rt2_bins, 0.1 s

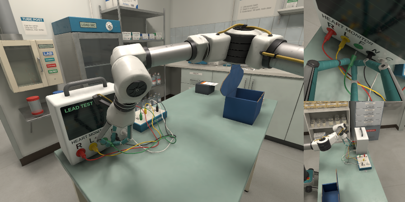R 708 6 60, 51 -3 -86, -6 -100 0, 4, tips 0 -18 198, 4 1 200, -4 2 200. Base. Camera 291 231 387, 65 -67 -36, -73 -68 -4

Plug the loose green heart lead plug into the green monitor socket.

0 129 127 128 128 128 128 214 128 128 128 128 128 128 128 128 128 128 128 128
